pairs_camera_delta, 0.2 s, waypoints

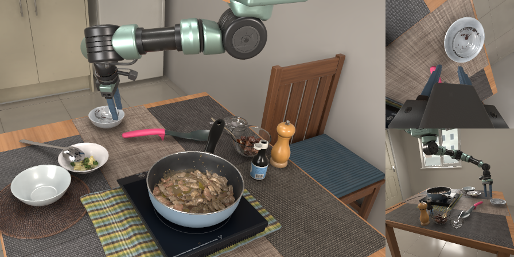R -256 -58 1326, 6 70 71, 14 -71 69, 41. Camera 757, 7 -85 -53

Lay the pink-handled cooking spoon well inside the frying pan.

position x=+49 y=+5 z=-7 rotation rx=-4.6 ry=-2.7 rz=-5.8 grip=+6
